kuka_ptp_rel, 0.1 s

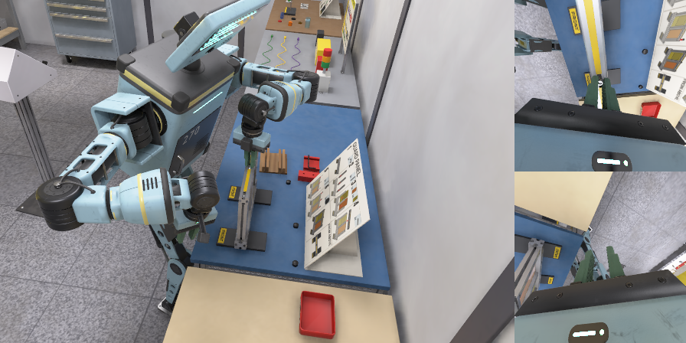R joints 119 79 -97 122 -74 104 74, 318 -384 229, -30 0 -95, -47 -87 14, 24. L joints 112 8 -82 112 96 -97 -164, 326 -33 257, 0 0 -100, 100 1 0, 9. Torso joints 465. Base. Camera 775 -950 1043, -33 71 -63, 88 46 6

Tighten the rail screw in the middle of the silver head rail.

L: GRIP(0.3)
